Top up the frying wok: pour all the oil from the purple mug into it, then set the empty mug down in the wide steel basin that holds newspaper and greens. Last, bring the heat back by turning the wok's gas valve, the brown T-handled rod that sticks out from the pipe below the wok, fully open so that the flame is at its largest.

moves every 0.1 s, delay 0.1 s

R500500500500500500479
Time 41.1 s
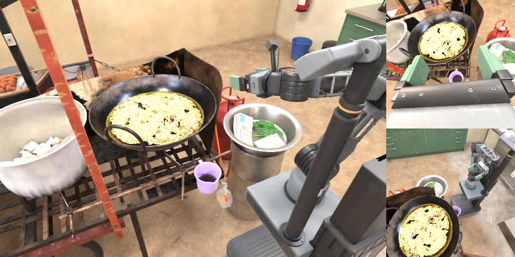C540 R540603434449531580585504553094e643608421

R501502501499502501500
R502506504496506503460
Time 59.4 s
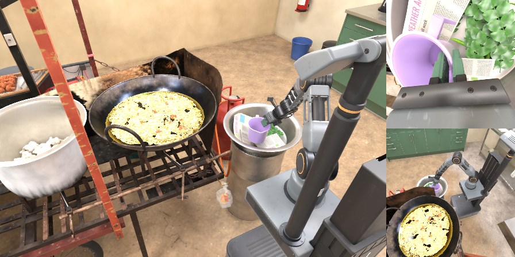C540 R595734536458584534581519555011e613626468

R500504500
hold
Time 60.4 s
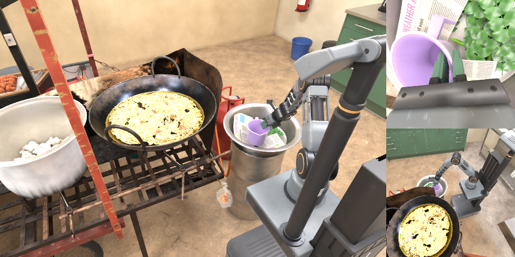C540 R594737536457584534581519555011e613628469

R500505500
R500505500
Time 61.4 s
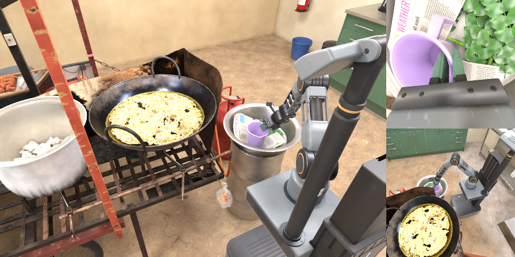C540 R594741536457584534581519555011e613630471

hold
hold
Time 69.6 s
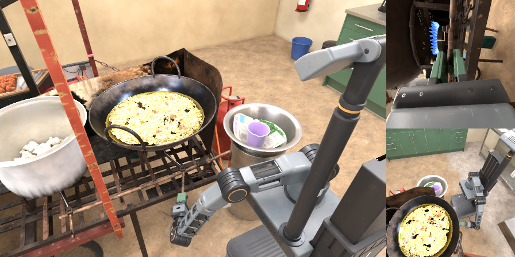C540 R483752428498500600537593501016e533684390

R500500500500500459500
R500500500500500458500
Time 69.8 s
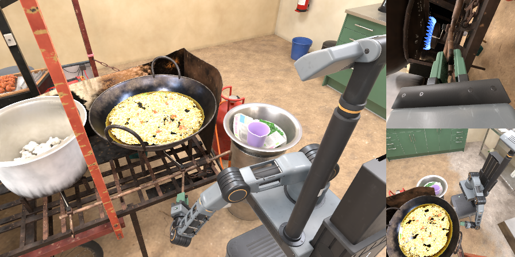C540 R483752428498500600561579502016e533685390

R500500500500500458500
R500500500500500457500
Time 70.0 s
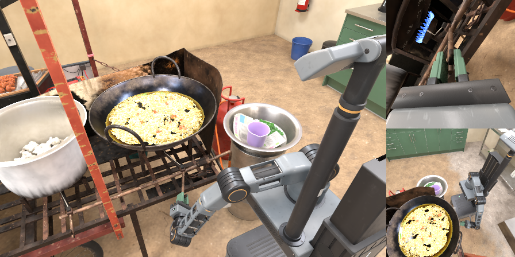C540 R483752428498499600580559502016e533685390

R500500500500500457500
R500500500500500458500
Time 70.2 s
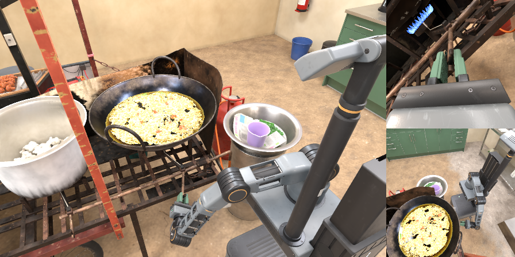C540 R483752428498499600594534502016e533685390

R500500500500500458500
R500500500499500459500
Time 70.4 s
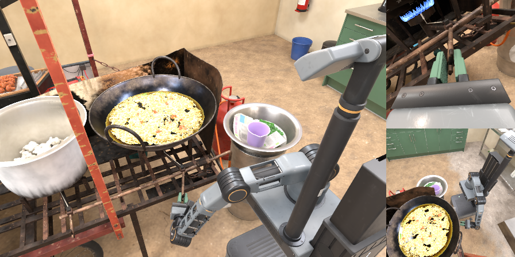C540 R483752428498499600600508503016e533685390

R500500500499500463500
R500500500499500468500
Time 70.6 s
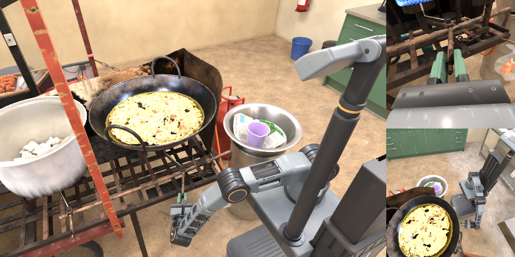C540 R483752428498499600599484502016e533685390

R500500500499500473500
R500500500499500476500
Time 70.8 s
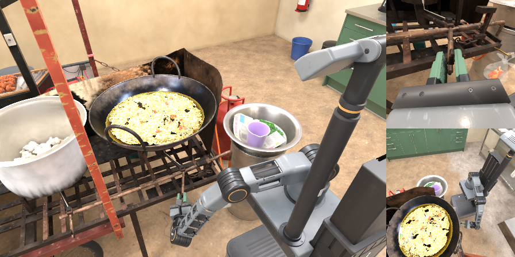C540 R483752428497499600595468502021e533684390

R500500500500501480500
R500500500500501485500
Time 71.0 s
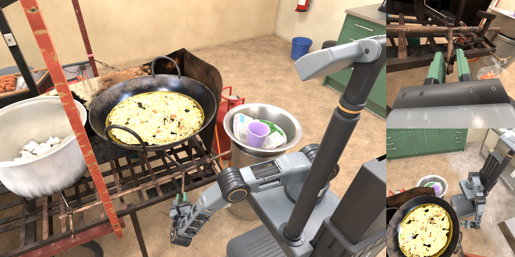C540 R483752428497499600591458502025e533685390

hold
hold
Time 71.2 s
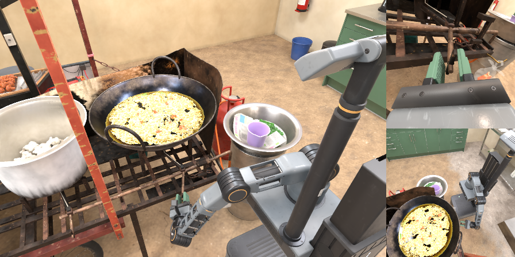C540 R483752428497499600590456502027e533685390

R500500500499500492521
hold
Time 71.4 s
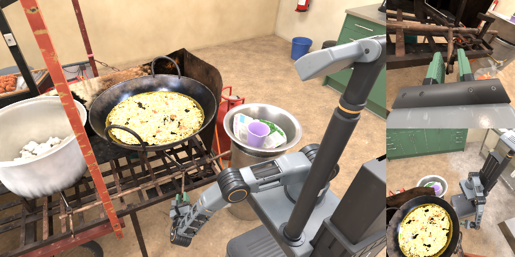C540 R483752428497499600590456502027e533685390

hold
hold
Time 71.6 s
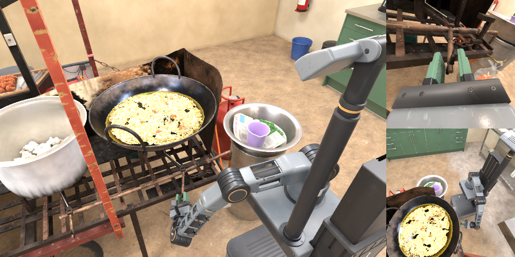C540 R483752428497500600588453502035e533685390

hold
hold
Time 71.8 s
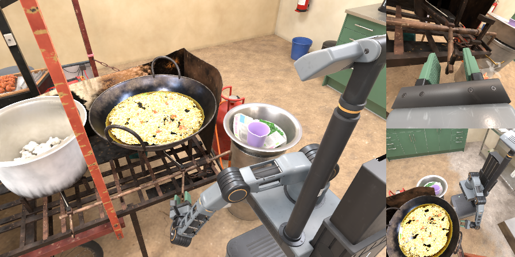C540 R483752428497500600587451502048e533684390

R500500499500500499503
R501500494
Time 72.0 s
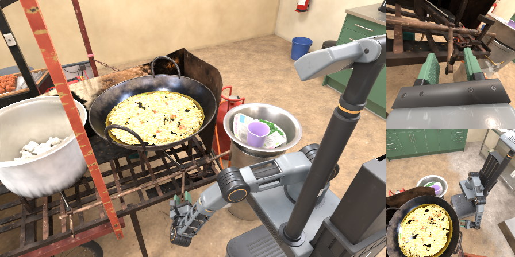C540 R483752428497500600587450502051e533684390

R501500488500500499511
R500499478
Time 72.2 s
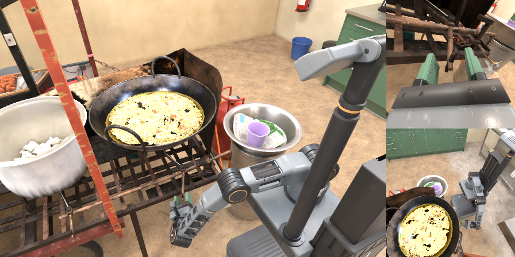C540 R484752426497500600586450502059e533685389

R500499469500500500512
R500500465
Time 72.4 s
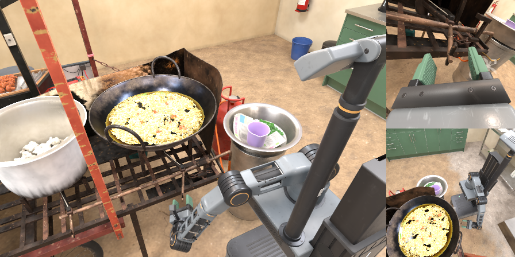C540 R484752419497500600586450502070e535686385

R501501467500500500505
R501500476
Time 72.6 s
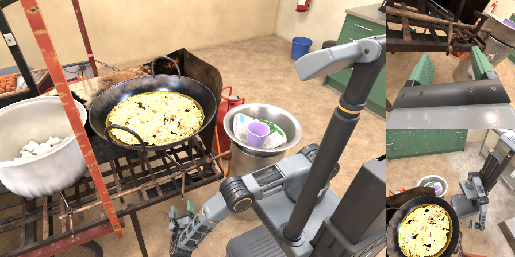C540 R484752411497500600586450502075e536688381

R500500485
R500500493
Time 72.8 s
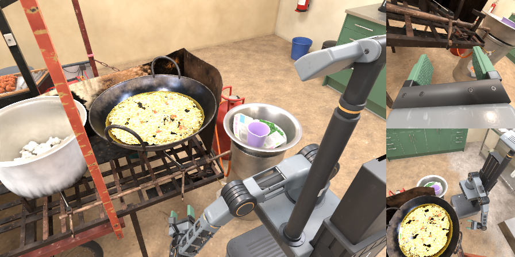C540 R484752407497500600586450502075e537689379

hold
hold
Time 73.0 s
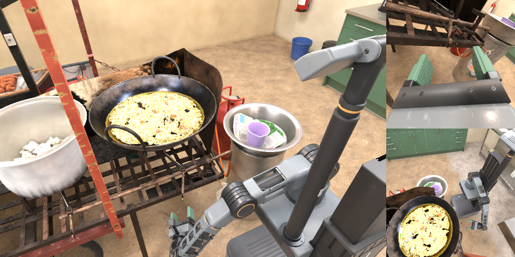C540 R484752407497500600586450502075e537689379

hold
hold
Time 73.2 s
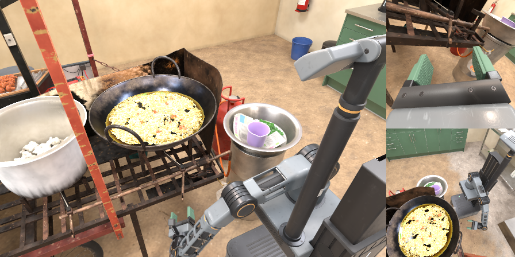C540 R484752407497500600586450502075e537689379

hold
hold
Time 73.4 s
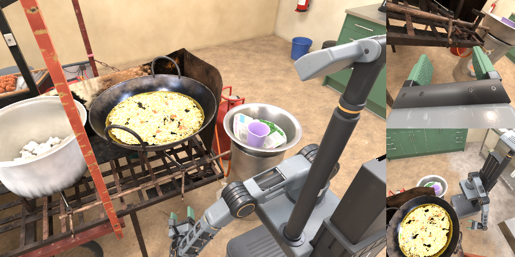C540 R484752407497500600586450502075e537689379

hold
hold
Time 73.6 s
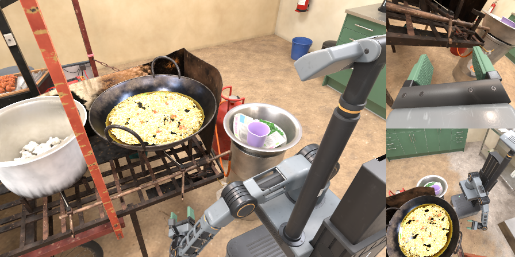C540 R484752407497500600586450502075e537689379

hold
hold
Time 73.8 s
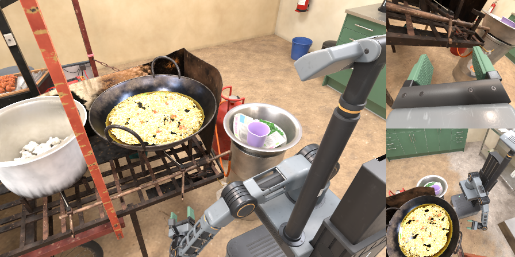C540 R484752407497500600586450502075e537689379

hold
hold
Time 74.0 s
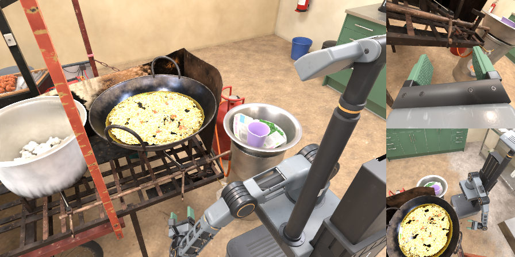C540 R484752407497500600586450502075e537689379

hold
hold
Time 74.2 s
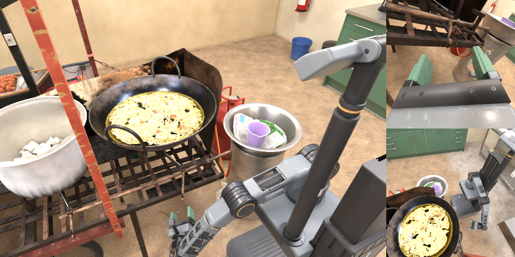C540 R484752407497500600586450502075e537689379

hold
hold
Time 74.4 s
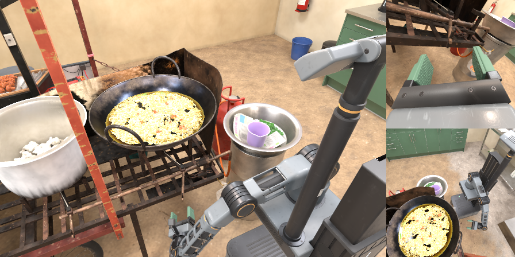C540 R484752407497500600586450502075e537689379

done
